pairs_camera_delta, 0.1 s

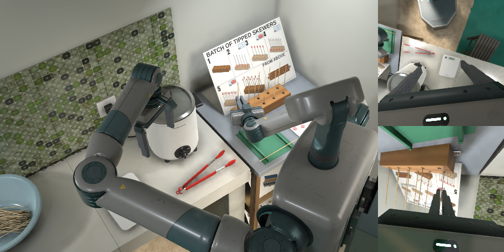R 215 -112 1979, -12 -51 85, -99 15 -5, 7. L -97 39 1480, 8 68 73, -53 65 -54, 128. Base. Camera 1518, -8 -67 -74

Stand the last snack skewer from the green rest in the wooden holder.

R: position x=+15 y=+23 z=-19 rotation rx=-6.6 ry=+0.5 rz=+5.6 grip=+2 | L: position x=+0 y=+0 z=+0 rotation rx=+0.1 ry=+0.0 rz=+0.0 | base forward=+0 left=+0 turn_left=+0.0
